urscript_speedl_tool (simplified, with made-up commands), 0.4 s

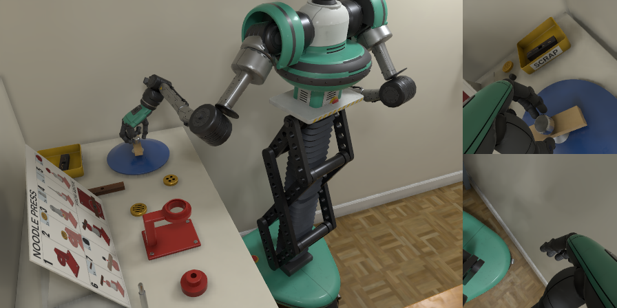R 358 890 1415, 27 91 -32, -59 42 69, 96, tips 15 -12 123, 21 106 124, 4 106 125, -13 107 122, -28 104 102. L -333 743 1136, 1 100 1, 90 -1 45, 36, tips 15 -21 124, 24 -72 125, 6 -72 125, -10 -40 66, -22 -39 60. Base. Camera 1711, 1 58 81, 100 -1 0

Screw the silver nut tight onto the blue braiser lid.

right: speedl(in_tool([0.000, 0.000, 0.000, 0.00, 0.00, 0.00]), a=5)
right: rq_move(0)
right: set_thumb([0.000, 0.000, 0.000])
right: set_index([0.000, 0.000, 0.000])
right: set_middle([0.000, 0.000, 0.000])
right: set_ring([0.000, 0.000, 0.000])
right: set_little([0.000, 0.000, 0.000])
left: speedl(in_tool([0.000, 0.003, 0.002, 0.00, -0.02, 0.08]), a=5)
left: rq_move(194)
left: set_thumb([0.001, -0.018, -0.003])
left: set_index([0.000, 0.009, -0.003])
left: set_middle([0.000, 0.010, -0.004])
left: set_ring([0.000, -0.001, -0.003])
left: set_little([0.001, -0.001, -0.002])
set_base([0.000, 0.000, 0.000])
